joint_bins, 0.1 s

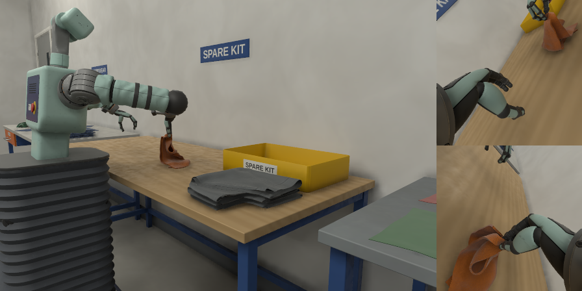R joints 76 43 -65 99 87 -64 28, 517 -6 149, 7 -1 -100, 48 87 3, 0, tips 13 30 105, 18 43 106, 5 42 105. L joints 9 73 -2 128 80 -65 36, 441 302 161, 16 -7 -98, -89 42 -17, 49, tips 13 -9 104, 18 -70 105, 4 -70 105. Torso joints 249. Base. Camera -288 -1369 349, 63 76 -16, 77 -63 0

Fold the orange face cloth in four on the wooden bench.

130 122 127 122 135 127 115 0 128 128 128 128 128 128 128 128 128 128 128 128 128 128 128 128 155 128 128 128 128 128 128 128 128 128 128 128 128 128
